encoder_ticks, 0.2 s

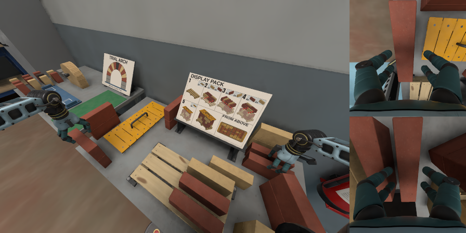R joints 70 92 -99 93 -91 61 39, 354 -534 124, 0 0 -100, -79 61 0, 58, tips 19 -37 130, 19 37 131, -19 37 131, -19 -37 131. L joints 102 62 -117 71 -79 76 -30, 522 455 235, 0 0 -100, 79 -61 0, 62, tips 19 39 131, 19 -39 131, -19 -39 131, -19 39 131. Torso joints 696. Base. Camera 134 -6 719, 70 -5 -71, -7 -100 0
2843,3094,920,3104,1016,2737,2486,58,19,-37,130,19,37,131,-19,37,131,-19,-37,131,3208,2748,714,2860,1148,2912,1702,62,19,39,131,19,-39,131,-19,-39,131,-19,39,131,696,0,0,2048

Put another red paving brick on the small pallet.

2832,3081,910,3091,1017,2717,2487,52,19,-32,130,19,32,131,-19,32,131,-19,-32,131,3208,2748,714,2860,1148,2912,1702,62,19,39,131,19,-39,131,-19,-39,131,-19,39,131,696,0,0,2048
